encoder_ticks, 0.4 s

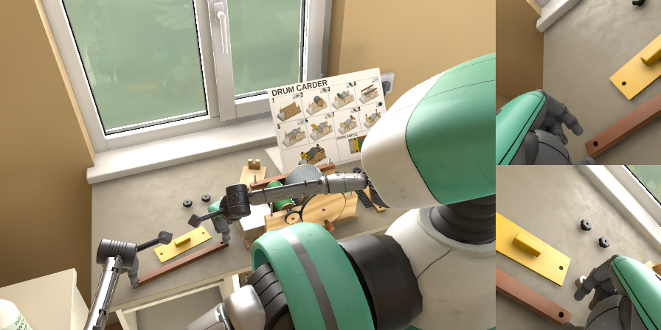R joints 74 -14 -94 57 38 -68 74, 506 209 890, 0 -1 -100, 99 16 0, 17, tips 15 24 124, 15 69 125, 7 43 74, -10 41 66, -21 39 60. L joints -13 69 4 105 48 -51 31, 453 453 889, 0 1 -100, -98 -18 0, 17, tips 15 -25 124, 15 -70 126, 7 -44 74, -10 -40 66, -21 -39 60. Torso joints 319. Base. Camera -215 331 1655, 77 -22 -59, -31 -95 -5
2887,1885,978,2694,2478,1279,2888,17,15,24,124,15,69,125,7,43,74,-10,41,66,-21,39,60,1904,2829,2091,3247,2593,1471,2397,17,15,-25,124,15,-70,126,7,-44,74,-10,-40,66,-21,-39,60,319,0,0,2048

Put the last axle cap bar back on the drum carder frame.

2837,1858,994,2650,2422,1285,2893,17,16,24,124,15,69,125,7,43,73,-10,41,65,-22,40,59,1933,2806,2044,3227,2571,1491,2386,17,15,-25,124,15,-70,125,6,-44,74,-10,-40,66,-21,-39,60,318,0,0,2048
